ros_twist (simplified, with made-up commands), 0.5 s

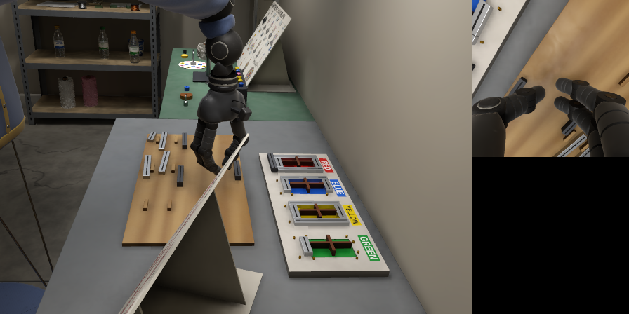R 725 -24 66, 0 0 -100, -72 -69 0, 13, tips 0 -19 176, 15 17 178, -15 17 178. Base. Camera 855 -1009 561, -9 90 -43, 99 12 4

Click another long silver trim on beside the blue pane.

twist: {linear: {x: -0.175, y: 0.095, z: -0.003}, angular: {x: 0.00, y: -0.01, z: -0.67}}
gripper: {position: 0.013}
thumb: {thumb_x: 0.000, thumb_y: 0.000, thumb_z: 0.000}
index: {index_x: 0.000, index_y: 0.000, index_z: 0.000}
middle: {middle_x: 0.000, middle_y: 0.000, middle_z: 0.000}
cmd_vel: {linear: {x: 0.000, y: 0.000}, angular: {z: 0.000}}
